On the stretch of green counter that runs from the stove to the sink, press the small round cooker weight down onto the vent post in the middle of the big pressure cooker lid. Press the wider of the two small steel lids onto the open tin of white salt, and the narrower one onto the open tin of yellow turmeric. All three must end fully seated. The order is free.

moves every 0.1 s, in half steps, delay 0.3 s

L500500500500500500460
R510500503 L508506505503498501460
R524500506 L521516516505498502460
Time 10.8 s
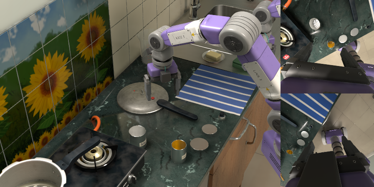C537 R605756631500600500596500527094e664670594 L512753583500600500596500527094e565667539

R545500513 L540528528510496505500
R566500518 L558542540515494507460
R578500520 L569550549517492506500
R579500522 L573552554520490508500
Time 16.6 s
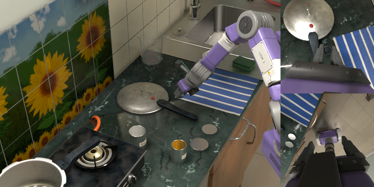C537 R634756639500600500596500527094e683664593 L527800651467582546581500559026e584693596

L465496515500498500500e408512449
L456492519503498501500e406522443
L436488528503496501500e411544450
L420488536500494500500e425566464
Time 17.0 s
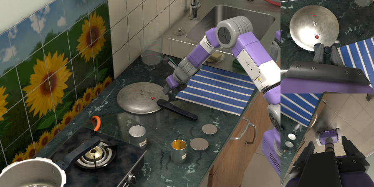C537 R634756639500600500596500527094e683664593 L518799654465582545580500560026e571694590

L419492534499494498500
L426494532502494499500
L441500526
L456506521501498502500
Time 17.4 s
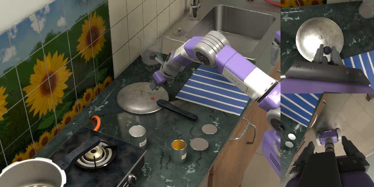C537 R634756639500600500596500527094e683664593 L501797661463582543577501564025e550708579

L473510512
L489512506
L499510503
L501508502
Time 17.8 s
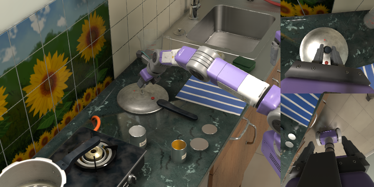C537 R634756639500600500596500527094e683664593 L491798665462582543575500566025e547720580

L501504502
hold
hold
hold
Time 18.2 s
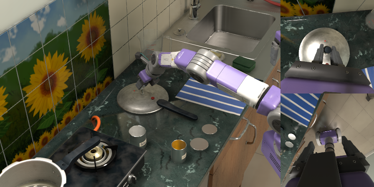C537 R634756639500600500596500527094e683664593 L490800666462582543575500566025e547722581

L503500497500498500490
L504502494
L503504497
L502506499
L500512500
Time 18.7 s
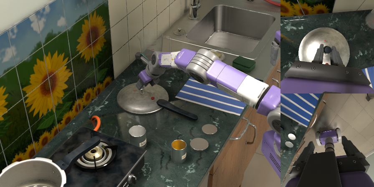C537 R634756639500600500596500527094e683664593 L491800665462582543575500566025e547721581

L500516500
L500520500
L500520500
L500520500
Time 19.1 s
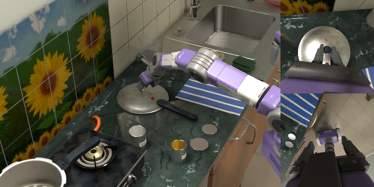C537 R634756639500600500596500527094e683664593 L491802665462582543575501566025e547722581

L499518498
L502518499
L501524497
L502526499
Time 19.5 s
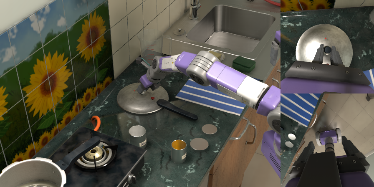C537 R634756639500600500596500527094e683664593 L491806665461582543575500566025e547725582

L502524499
hold
hold
L502514499
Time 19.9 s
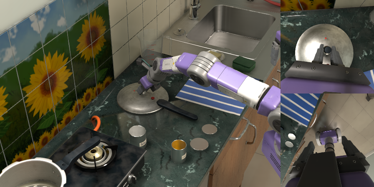C537 R634756638500600500596500527094e683664593 L491806665461581544575500567025e547725582

L502506499499502496525
L502504499
L502502499497500499500
hold
hold
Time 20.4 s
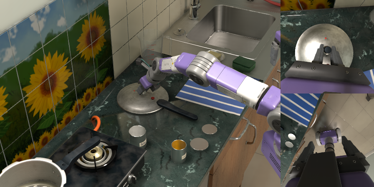C537 R634756639500600500596500527094e683664593 L491806665462581544575500566025e547724582

hold
hold
hold
hold
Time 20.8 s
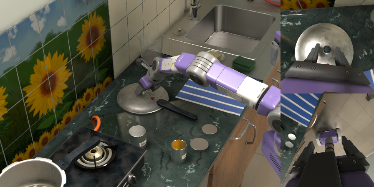C537 R634756639500600500596500527094e683664593 L491807665462582543575500566050e547725582

L500480500
L502462495
L519452476499498496500
L537454450495496493540
L550474428493494492500
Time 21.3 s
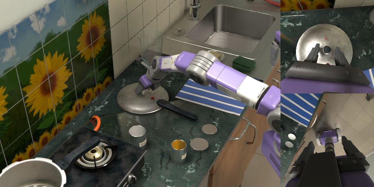C537 R634756639500600500596500527094e683664593 L491803664462582543575500566050e547721581

L558500414489492489500e512420468
L562512409489490487500e514432469
L562512409489490489500e520438473
L566512407489492489500
